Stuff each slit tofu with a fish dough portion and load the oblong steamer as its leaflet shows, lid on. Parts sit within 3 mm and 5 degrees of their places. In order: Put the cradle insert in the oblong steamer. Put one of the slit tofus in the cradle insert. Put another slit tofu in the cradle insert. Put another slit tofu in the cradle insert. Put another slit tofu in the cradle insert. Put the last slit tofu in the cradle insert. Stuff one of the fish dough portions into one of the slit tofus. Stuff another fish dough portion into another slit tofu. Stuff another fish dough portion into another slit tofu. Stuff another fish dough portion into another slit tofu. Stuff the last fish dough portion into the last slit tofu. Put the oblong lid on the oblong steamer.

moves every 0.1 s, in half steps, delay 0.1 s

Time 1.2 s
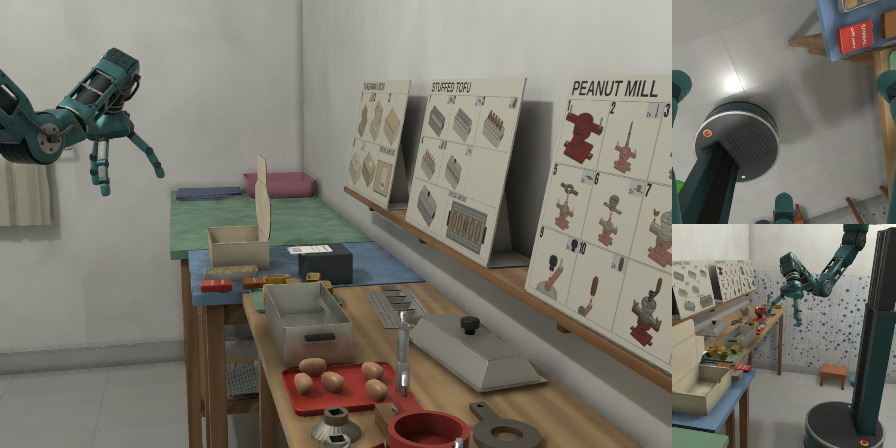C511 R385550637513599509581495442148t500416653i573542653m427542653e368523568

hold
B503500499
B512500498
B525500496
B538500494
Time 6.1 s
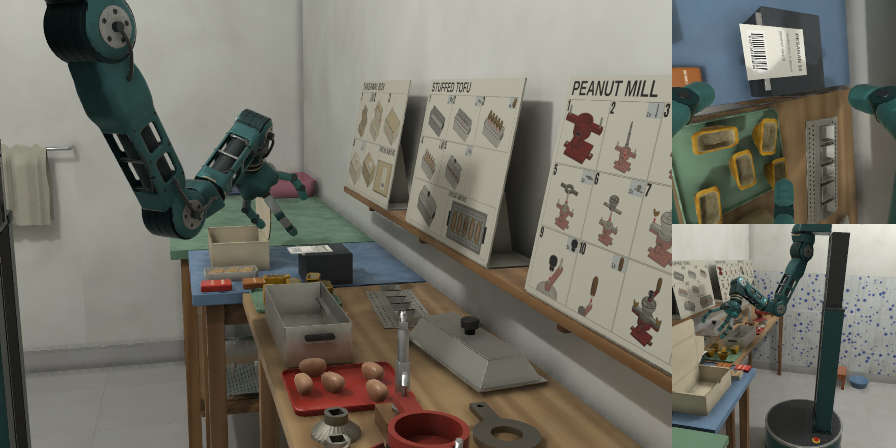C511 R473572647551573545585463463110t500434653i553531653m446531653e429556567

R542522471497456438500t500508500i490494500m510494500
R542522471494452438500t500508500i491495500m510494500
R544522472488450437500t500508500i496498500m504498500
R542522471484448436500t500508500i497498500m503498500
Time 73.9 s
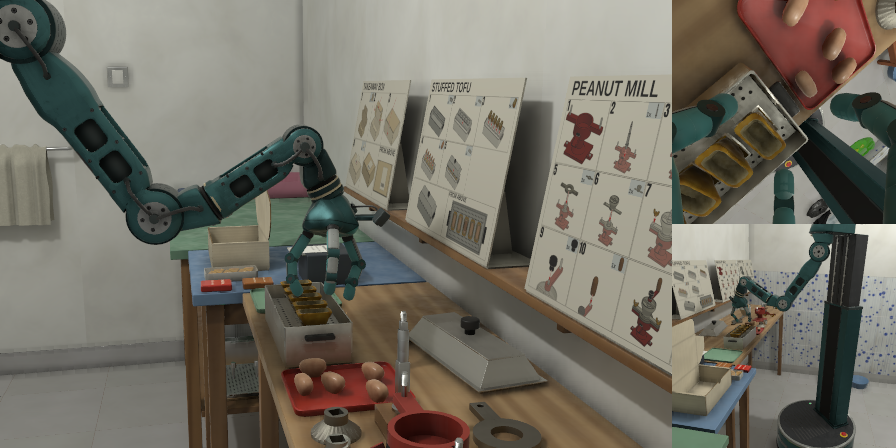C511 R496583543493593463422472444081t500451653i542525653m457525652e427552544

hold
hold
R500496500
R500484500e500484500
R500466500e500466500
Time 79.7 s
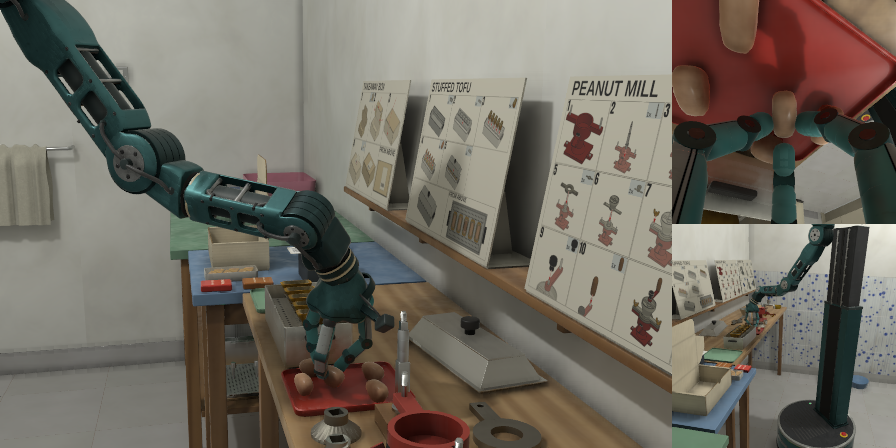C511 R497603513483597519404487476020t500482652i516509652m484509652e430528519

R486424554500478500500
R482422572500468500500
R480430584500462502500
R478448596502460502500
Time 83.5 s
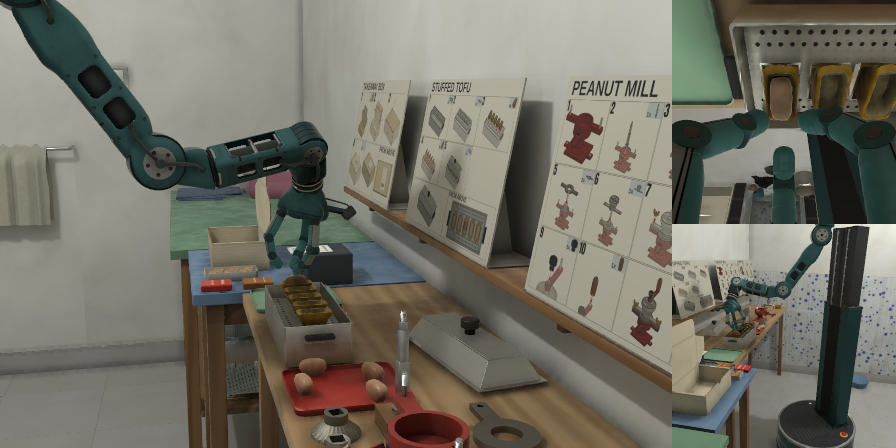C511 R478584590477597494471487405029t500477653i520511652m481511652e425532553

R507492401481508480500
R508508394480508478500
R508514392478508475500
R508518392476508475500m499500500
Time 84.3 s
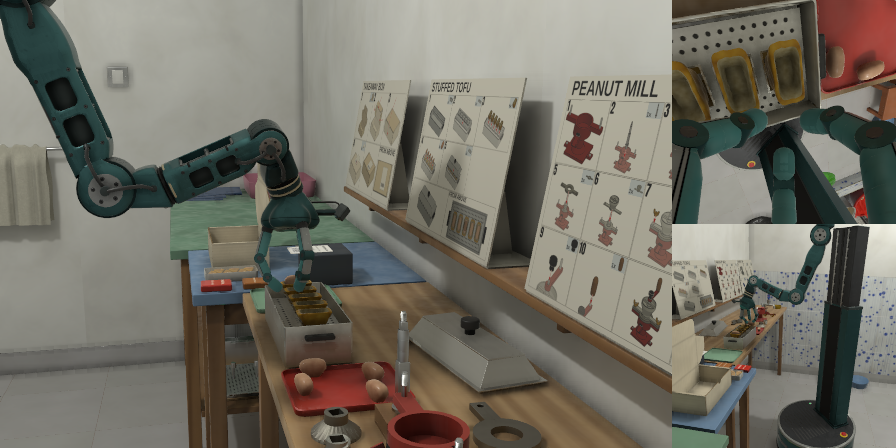C511 R481584548505594468454474415031t500476653i520512652m479512652e407541541

R508518394476508475500
R509520398478508477500
R508522404482506478500
R506528418485506481500
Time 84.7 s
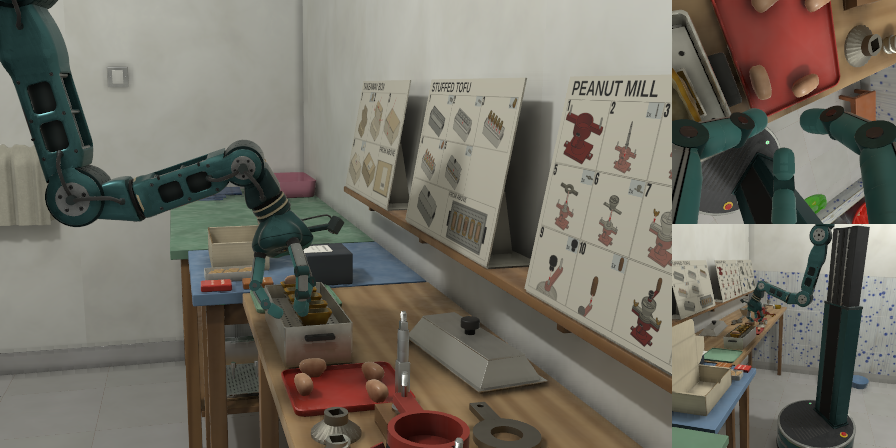C511 R483588523520585451443469424031t500476653i520512652m479512652e396544536

R504532434487504485500
R504540458490504490500
R502540480
R499528494498500498500
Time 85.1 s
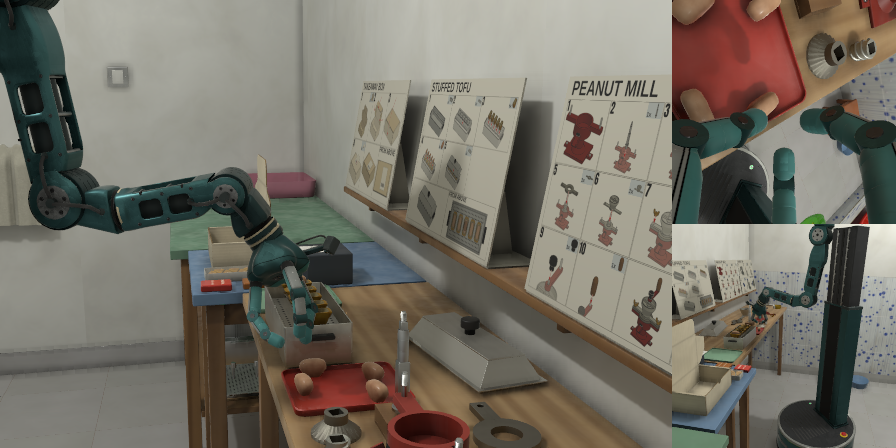C511 R484595511526579444438469428031t500476653i520512652m479512652e393544536

R500510500
hold
hold
hold
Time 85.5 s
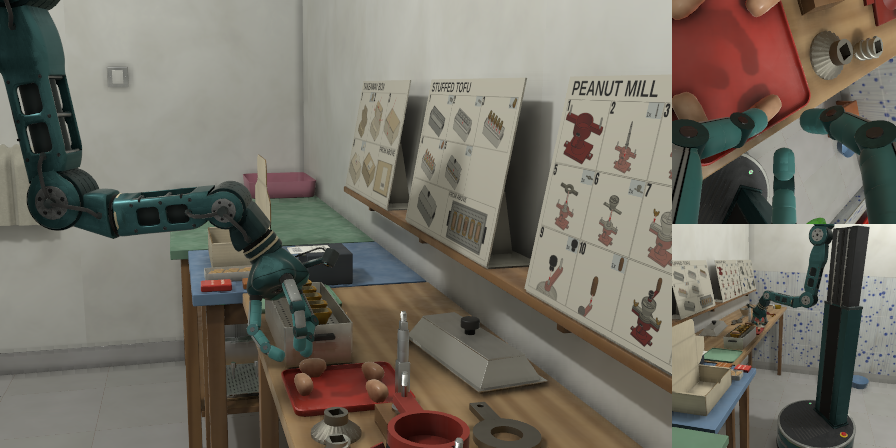C511 R484597510526578444438469428031t500476653i520512652m479512652e392545536

hold
R507514495t500498500i502501500m498501500
R512526488
R517534485
R517532485
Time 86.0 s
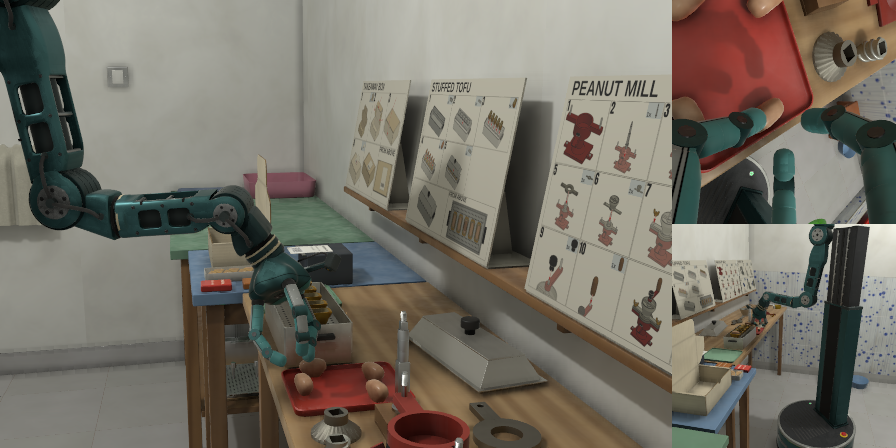C511 R486600509526578444438469428034t500474653i522513652m478513652e395544535

R512528488
R508520491
R505510495
hold
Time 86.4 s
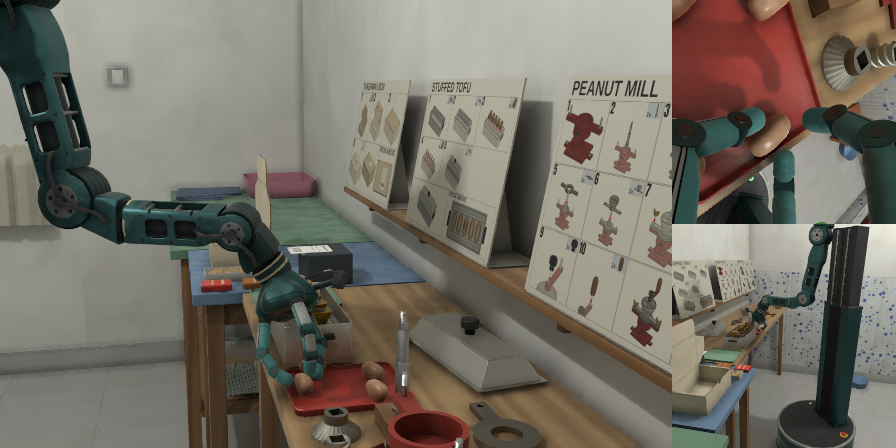C511 R488605507526578444438469428035t500474653i522513653m477513652e398544535

hold
hold
Rt500506500i496497500m505497500
Rm509495500
Rt500506500i496497500m504498500
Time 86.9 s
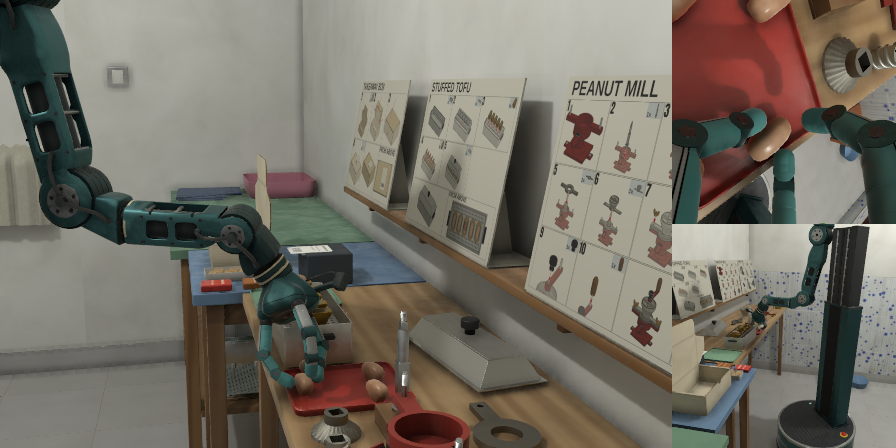C511 R489606507526578444438469428030t500477653i520512653m480512653e398544534

Rt500506500i495497500m505497500
hold
Rt500501499i499499499m503499499
hold
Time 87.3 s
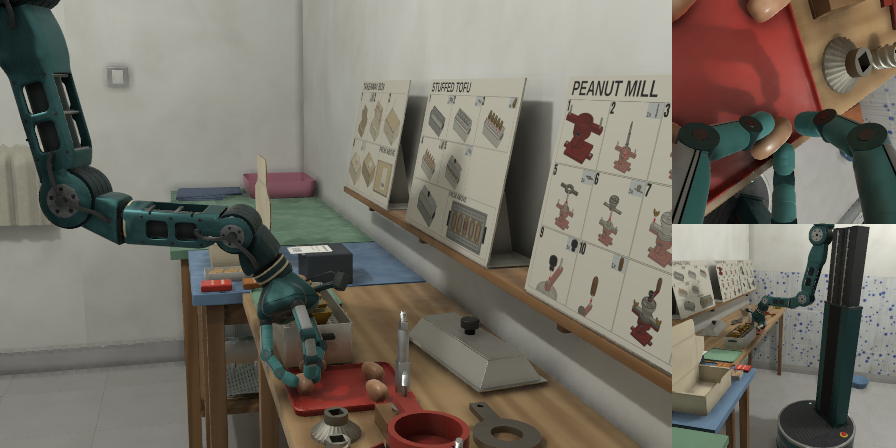C511 R489606507526578444438469428020t500482653i515509653m484510653e398544535

R500496500
R499484506t500502499
R499466516
R499450528500492500500
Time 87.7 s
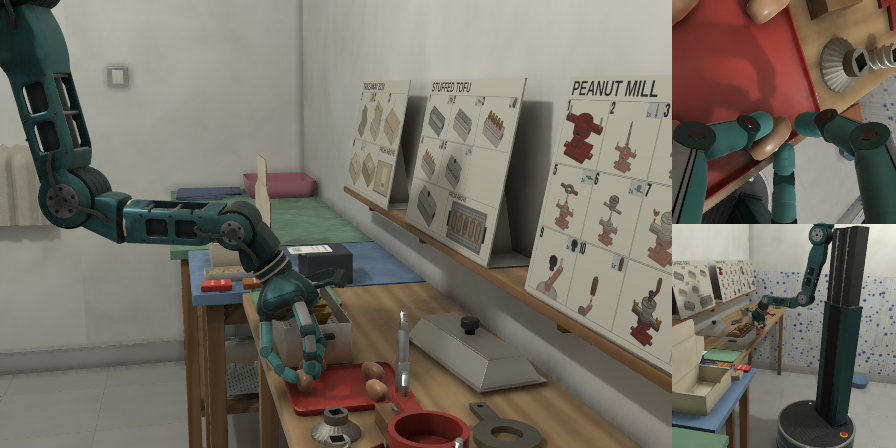C511 R488603508526578444438469428020t500481652i516509652m484509653e397544535

R497436538500478500500
R495432546500466500500
R494438552500462500500
R495448558500462500500
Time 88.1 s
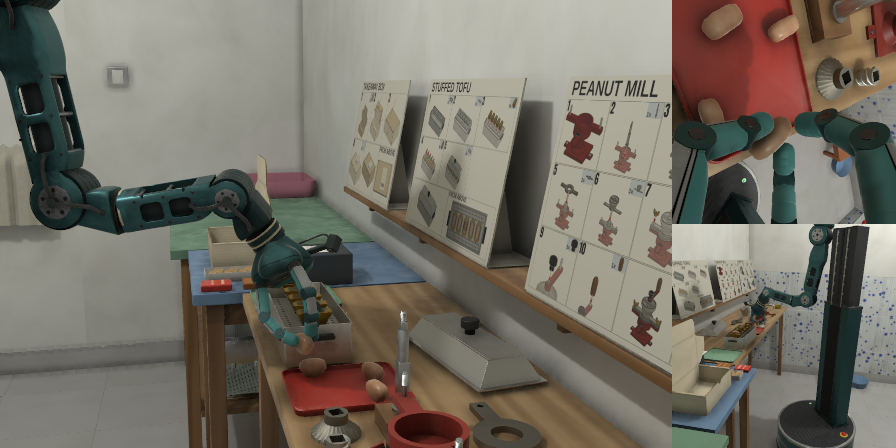C511 R488591516536578449451469418020t500481652i516509652m484509653e394544536

R494460564500460500500
R494470566500460500500
R496480566500460500500
R496488566500462500500
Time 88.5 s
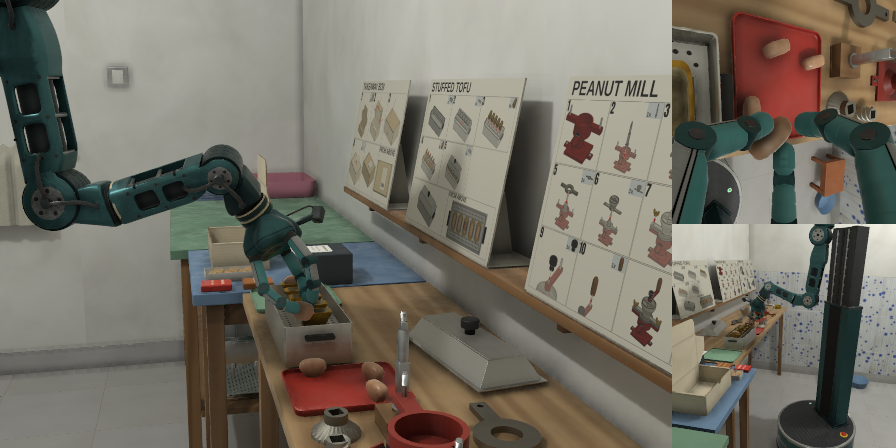C511 R487583529549578461476469408020t500481652i516509652m484509653e390545536

R494492566500462500500
R494494566500460500500
R496494566500460500500
R496494566500460500500
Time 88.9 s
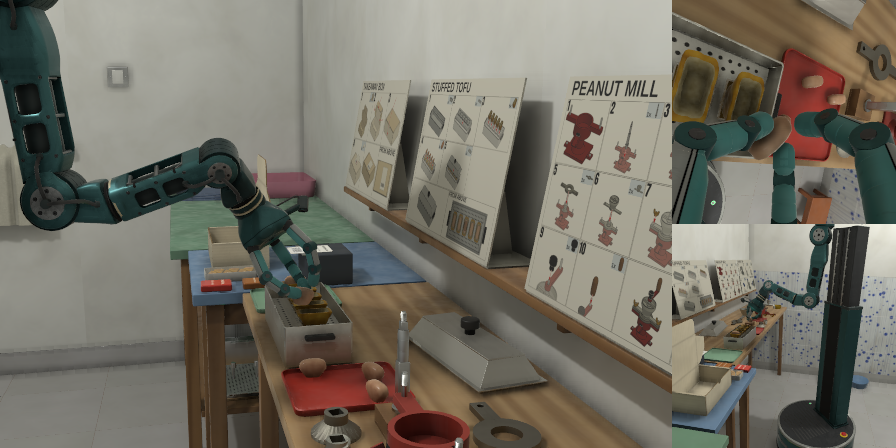C511 R486581543558578475502469405020t500481652i516509652m484509653e389545537

R496494566500460500500
R495496568502460502500
R495498570502460502500
R494502572500462500500
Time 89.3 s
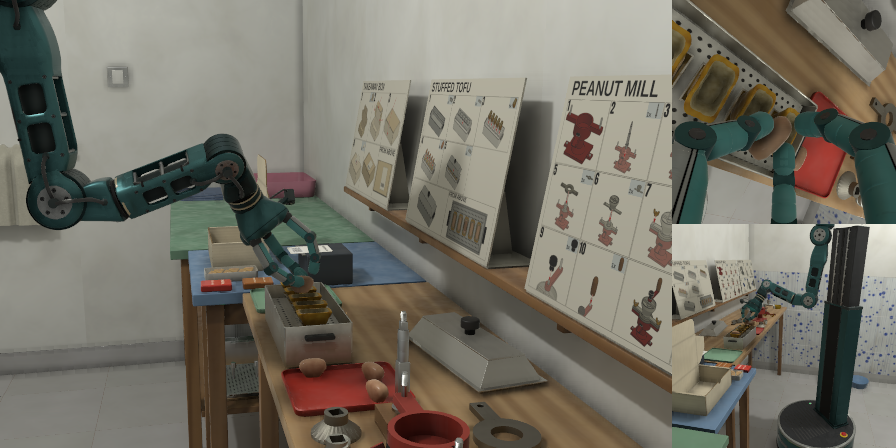C511 R486580558562578492529469409020t500481652i516509652m484509653e391545538

R494504574500464500500
R495508570500466500500
R496512562502470500500
R498516555502478500500
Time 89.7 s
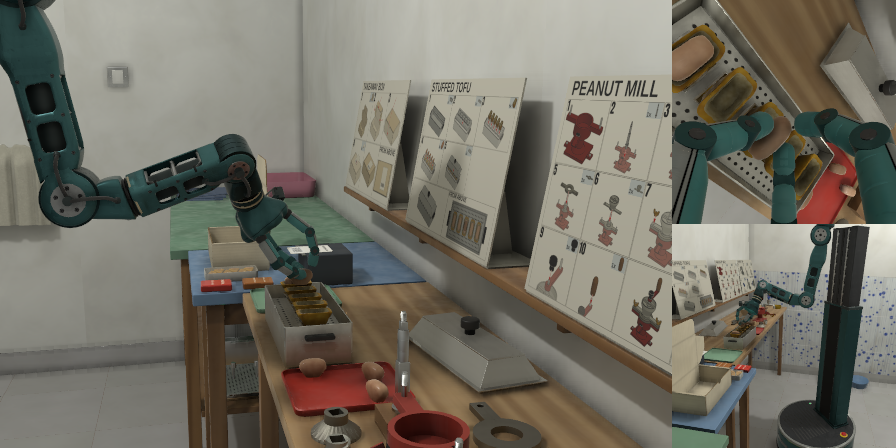C511 R485582573562578508550468420020t500481652i516509652m484509653e394544539

R497516546500486500500
R498512530500492500500
R499506514
hold
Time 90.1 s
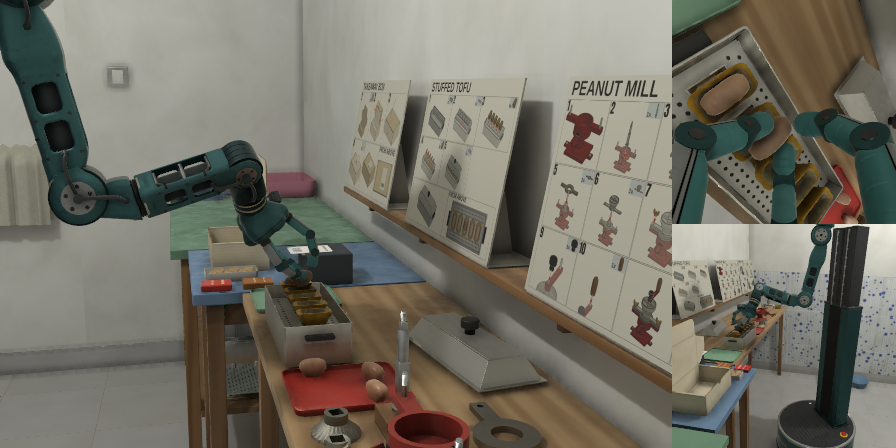C511 R485585581561578514557468424020t500481652i516509652m484509653e397544541

hold
hold
R498510500
R498520500500498502500
R496524499
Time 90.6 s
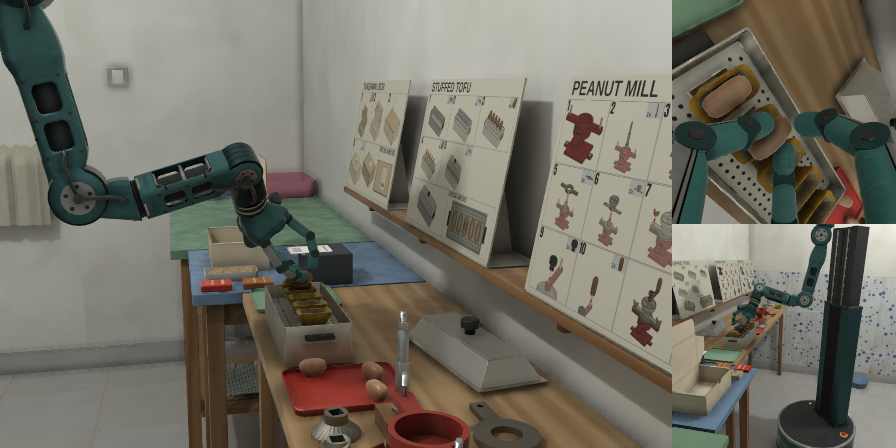C511 R484586581561578514557469424020t500481652i516509652m484509653e397544541

R500518500500500500500
R500512500
hold
hold
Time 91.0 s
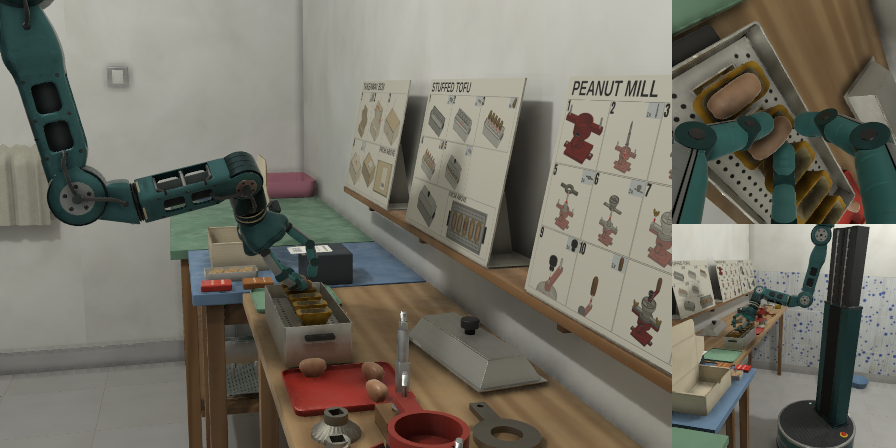C511 R484589581561578514558469425020t500481652i516509652m484509653e396544541

hold
Rt500501500m501499500
R500498498t500499500m501500500
Ri501501500m499501500
R500496498t500498500i502501500m498501500
R500480500t500498500i503502500m497501500
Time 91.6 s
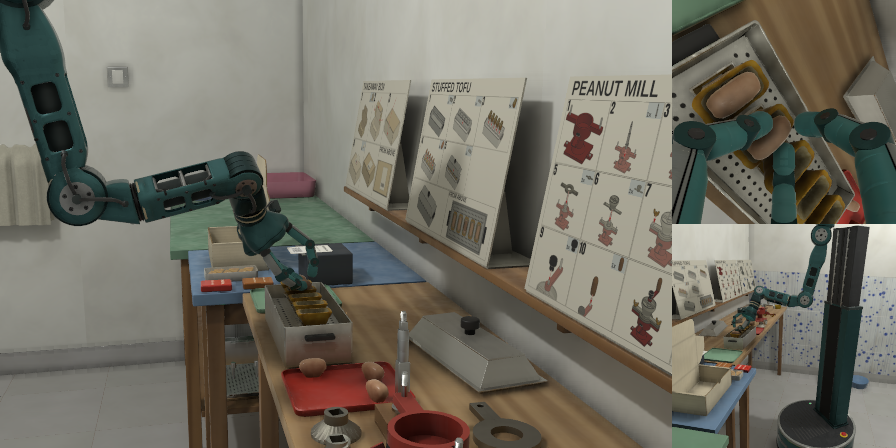C511 R484589581561578514558469425021t500480653i516509652m484509653e396544541

R503460494500502500500t500496500i503502500m496502500
R514452470500516500500
R528458440500532500500i502501501
R538480416500546500500
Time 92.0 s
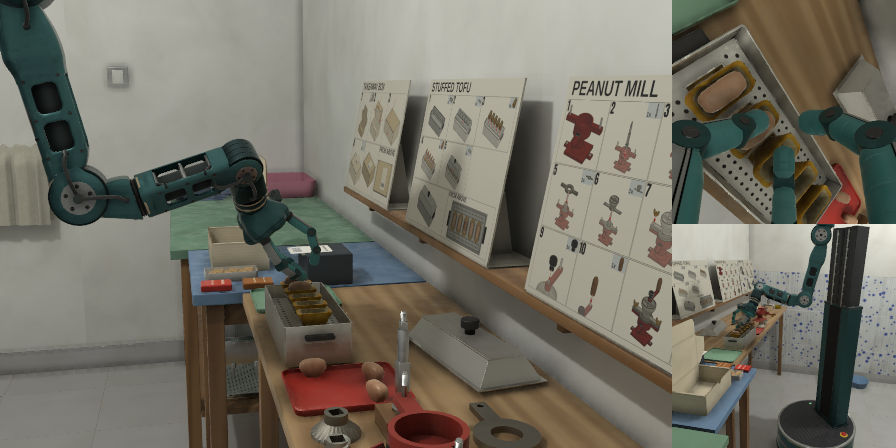C511 R485583579561578512555469422029t500477653i519511652m480511653e397544541

R545502403498556498500
R548518397498562498500
R550522398498564498500
R550524398498564498500
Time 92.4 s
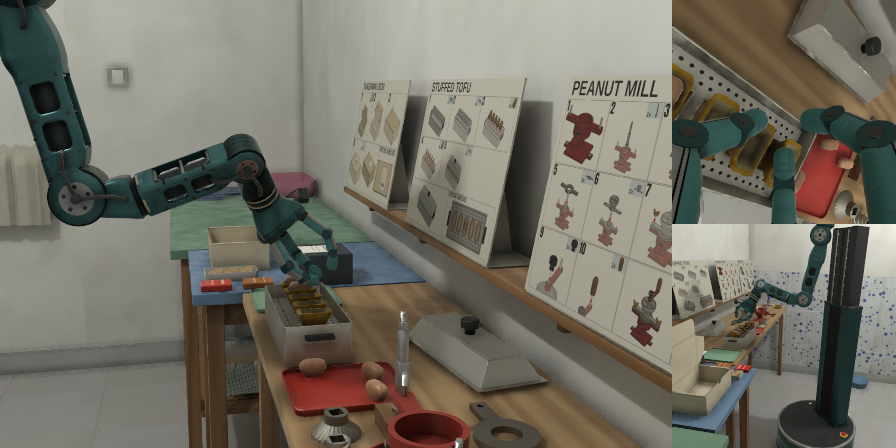C511 R494581559562578489523469408031t500476652i521512653m479512653e398544539

R548524397498564498500
R548524399498560498500
R547526403498556498500
R540532416498548498500
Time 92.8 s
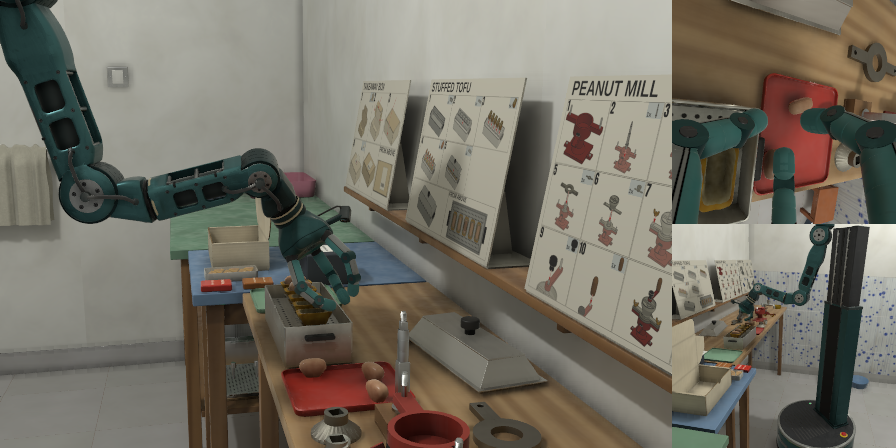C511 R503586537551577463481468407031t500476652i521512653m479512653e405542538

R533536433498538498500
R520542457498526498500
R510542480498516498500
R503528494
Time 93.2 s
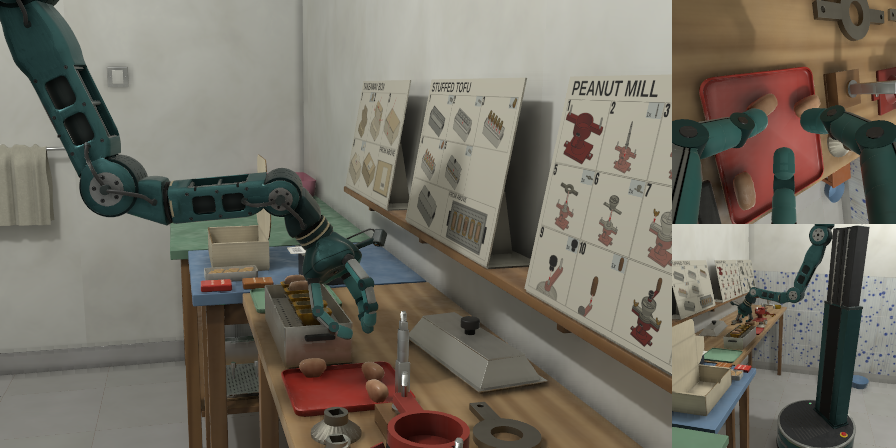C511 R510593522540577449455468416031t500476652i521512653m479512653e413539537

R500510500
hold
hold
R507514495t500498500i502501500m498501500
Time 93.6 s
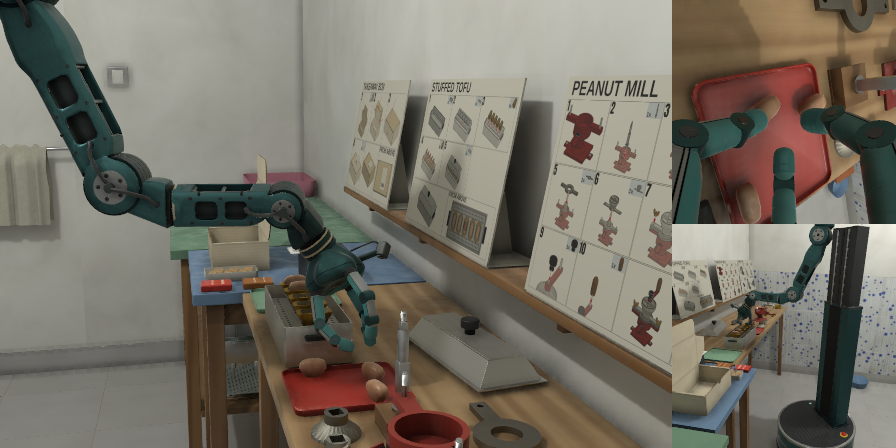C511 R510597521539576448453468418031t500476652i521512653m479512653e414539537

R516528493
R520534490
R518532489
R514526488
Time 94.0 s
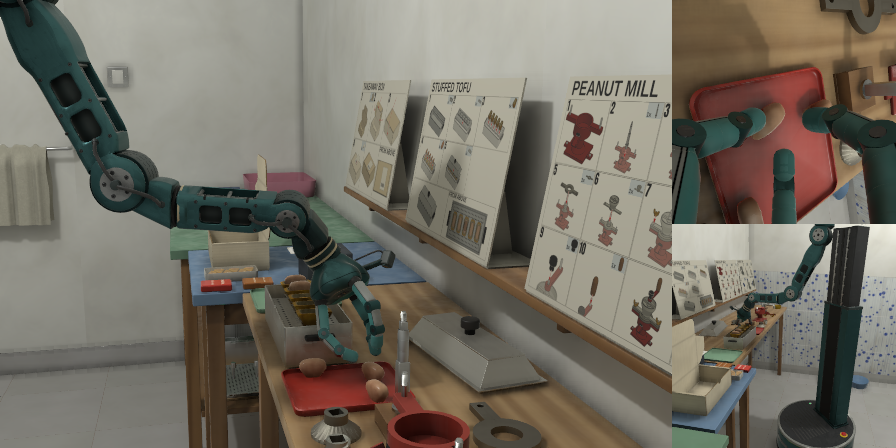C511 R513601520539576448453468418035t500474652i522513653m478513653e418537536

R512520492
R507510497
hold
R500500500
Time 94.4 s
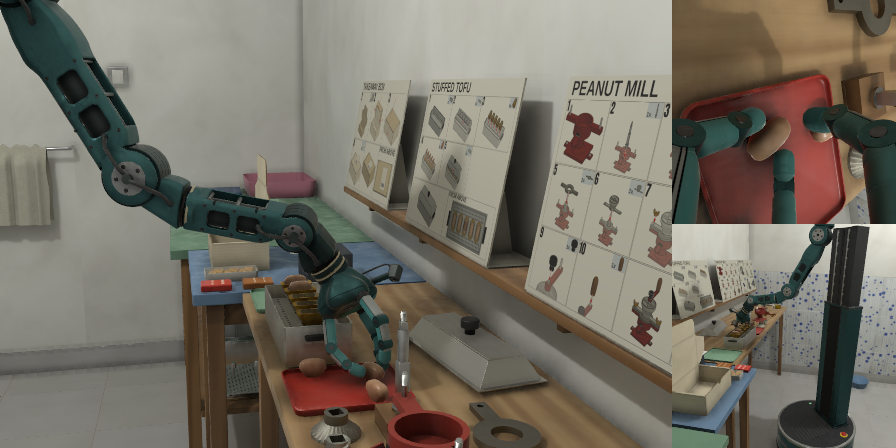C511 R515606518539576448453468418035t500474653i523513653m478513653e422535536

hold
Rt500503500i497498500m503498500
Rt500509500i492496500m505497500
Rt500505500i495497500
Rt500505500i495497500m505497500
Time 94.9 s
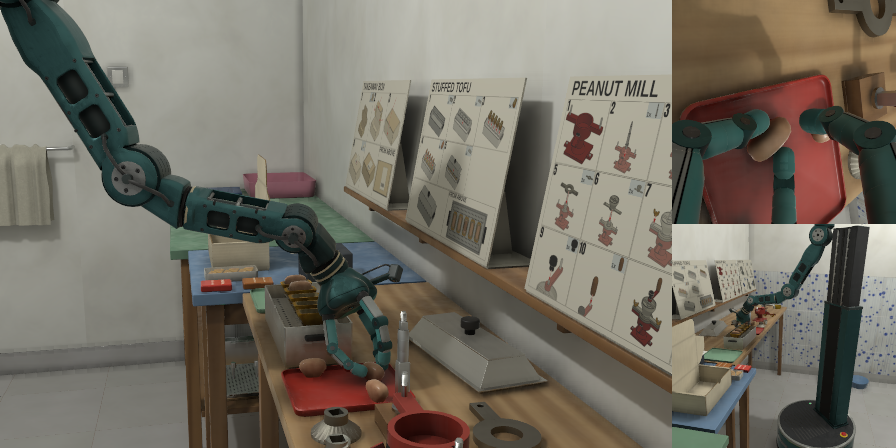C511 R515606518539576448453468418026t500480653i518511653m481511653e422535536

Ri498499500
Rt500502499i498499499m502499499
hold
R500498500
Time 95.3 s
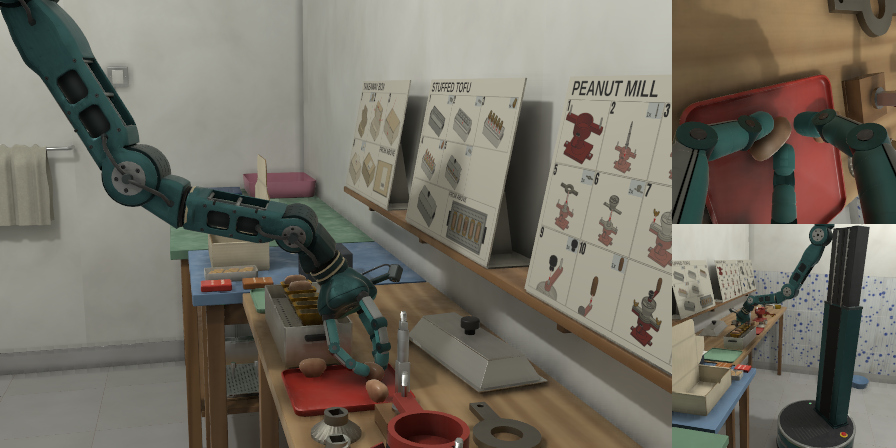C511 R515606518539576448453468418020t500481653i515509652m483510653e422535536

R500492500
R500474500
R498456502500498500500t500501500
R495436505500486500500
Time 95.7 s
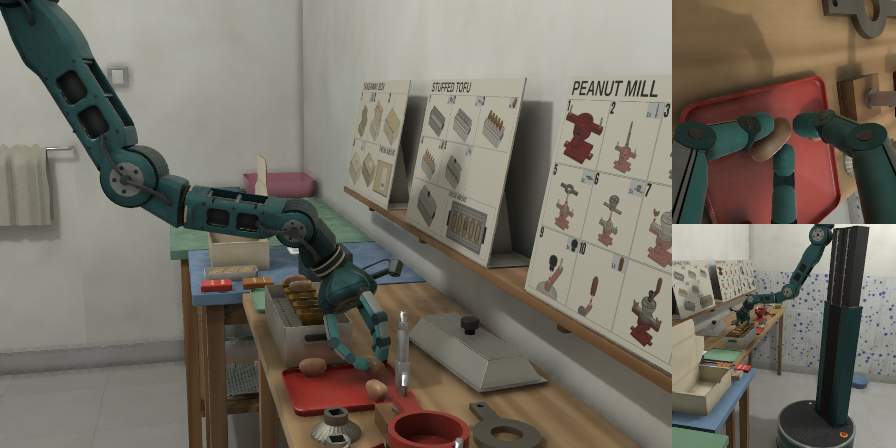C511 R515602518539576448453468418020t500482652i515508652m483510653e421536536

R492426509500474500500
R484428521500466500500m502499499
R477438536500464500500
R470458549500462500500
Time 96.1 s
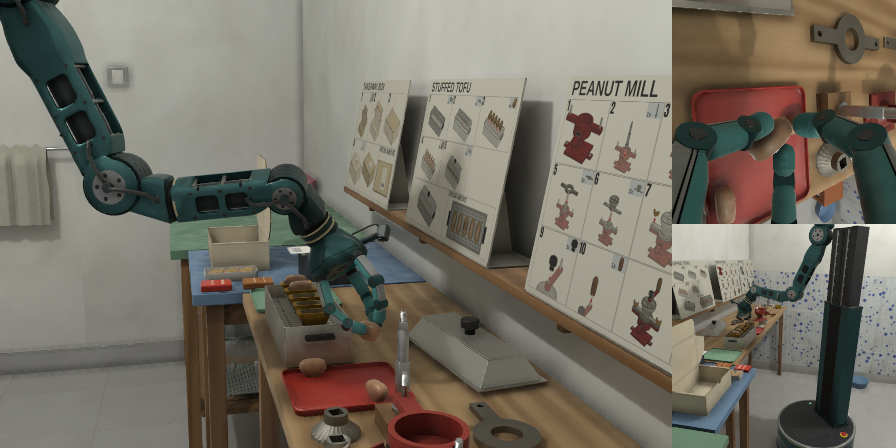C511 R513588522548576456469468410020t500482652i515508652m483510652e415538535

R467474557500462500500
R466486559500462500500
R466492559500462500500
R465498556500462502500
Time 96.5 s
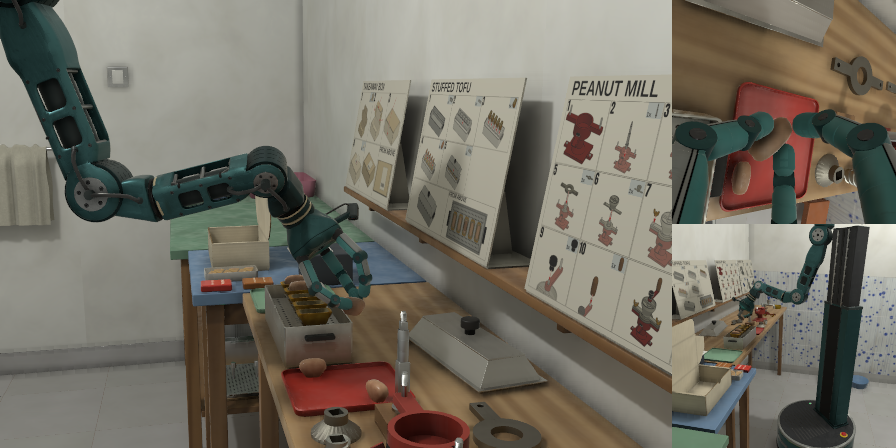C511 R507583534558576471494468405020t500482652i515508652m483510652e407541536

R465500556500462502500m501499500
R467498557500462500500t500502499
R467498557500462500500
R466498559500462500500
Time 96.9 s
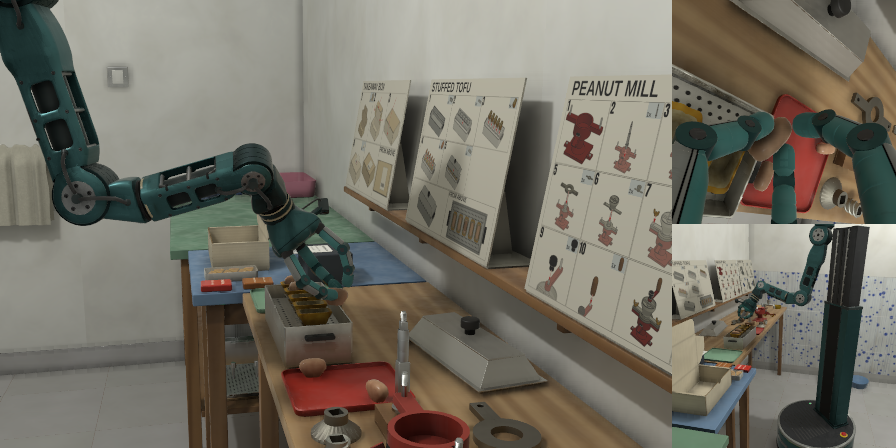C511 R499583547564576489523467408020t500482652i515508652m483510653e401543537

R464500560500462500500t500501500
R464500560500464500500
R466500559502466500500
R468502553502470500500
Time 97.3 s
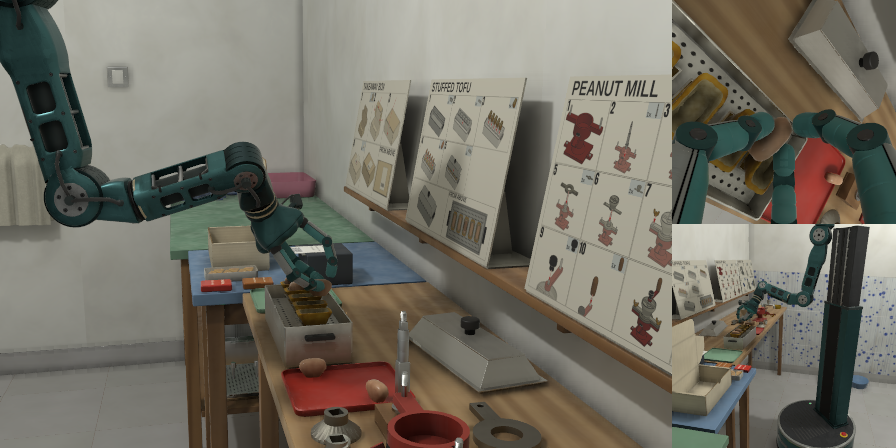C511 R492582560565576506545467417020t500482652i515508652m483510653e397544538

R471504547500476500500
R478508541500482500500
R484512530500488500500
R491510517
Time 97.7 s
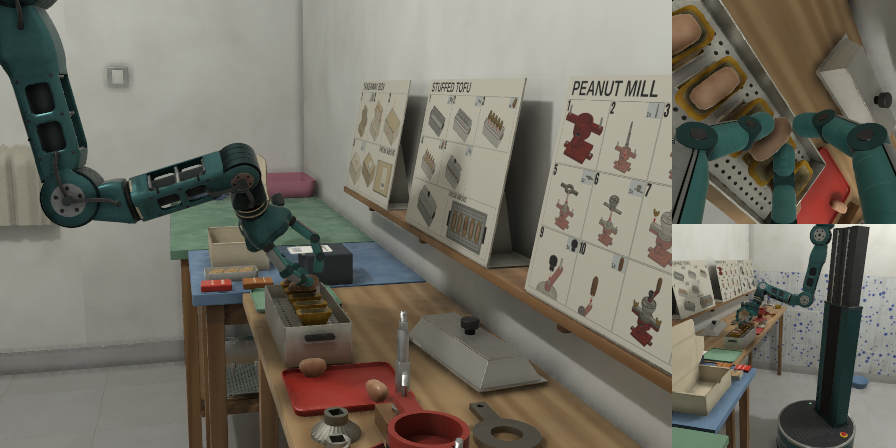C511 R487584569564576514556467424020t500482653i515508652m483510653e396544538

hold
hold
hold
R500512500
R500522500
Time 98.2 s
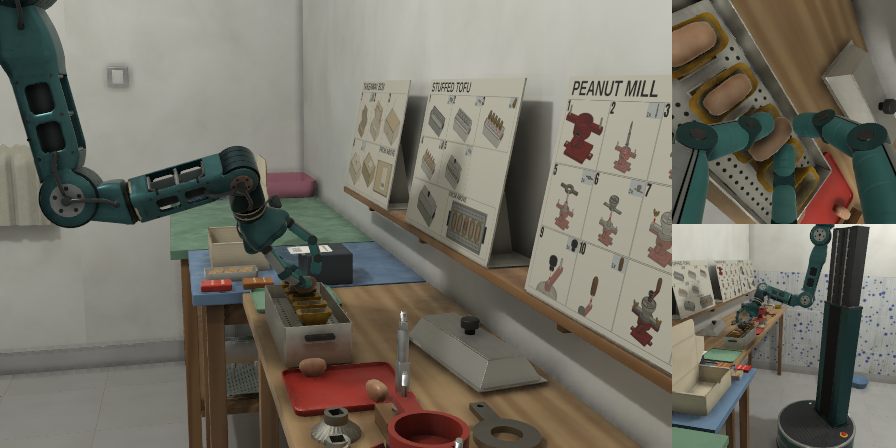C511 R487585570564576515557467424020t500482653i515508652m483510653e395544539

R498526500
R498518500
R500510500
hold
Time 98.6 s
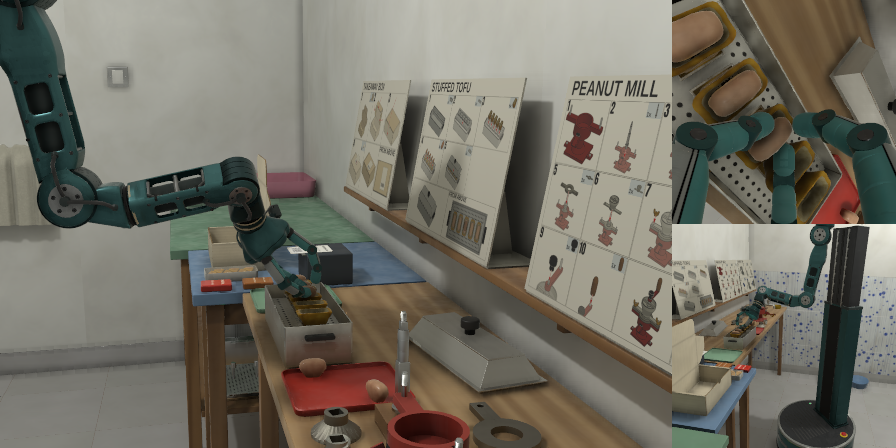C511 R486589570564576515556467424020t500482653i515508652m483510653e394544538

hold
hold
Rm501500500
R502498500t500499500
Ri501501500m499501500
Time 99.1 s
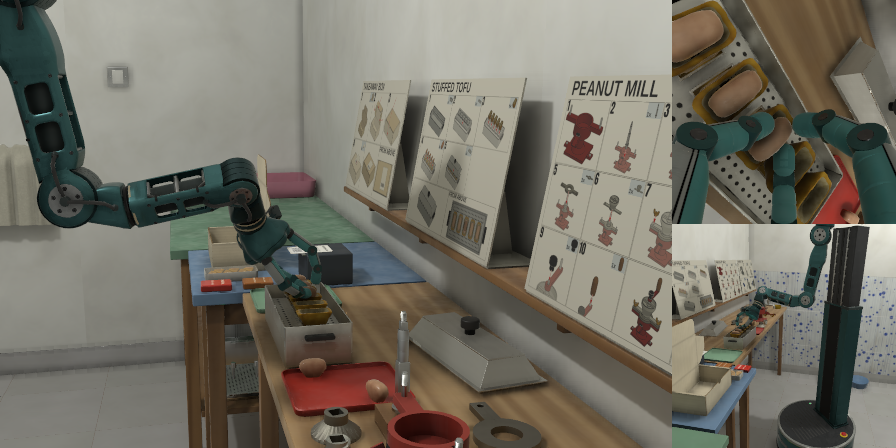C511 R487589570564576515557467424020t500482652i515508652m483510653e395544538

R500496500t500498500i502501500m498501500
R500482500t500498500i503502500m497501500
R500462498500502500500t500496500i504502500m496502500
R504438489500512500500t500496500m498501500
